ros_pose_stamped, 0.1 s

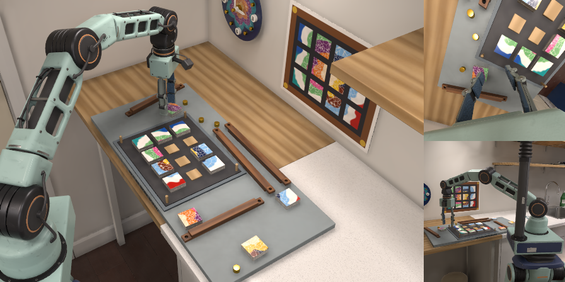R 360 563 89, 0 -1 -100, -41 -91 1, 59. Base. Camera 324 -676 1000, 11 75 -65, 99 -14 0
pose: {position: {x: 0.3595, y: 0.5634, z: 0.0892}, orientation: {x: 0.978, y: -0.208, z: 0.000, w: 0.007}}
gripper: {position: 0.0593}
base: {forward: 0.0000, left: 0.0000, turn_left: 0.000}

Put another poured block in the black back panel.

pose: {position: {x: 0.3698, y: 0.5982, z: 0.0881}, orientation: {x: 0.932, y: -0.362, z: 0.002, w: 0.001}}
